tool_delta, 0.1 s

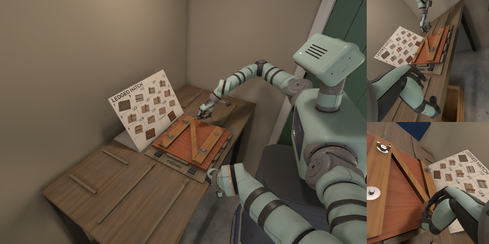R 124 632 873, -1 100 0, -97 -1 -23, 5, tips 15 26 90, 16 49 92, 5 37 56. L 112 591 403, 0 100 0, 38 0 -92, 27, tips 13 -12 91, 13 -67 91, 6 -37 62. Base. Camera 713, 1 60 80, 100 -1 0

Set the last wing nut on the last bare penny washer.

R515495499500500482495t500503499i500497499m500500500 L500500500500500500499t501500500i500500500m500500500 B500500500
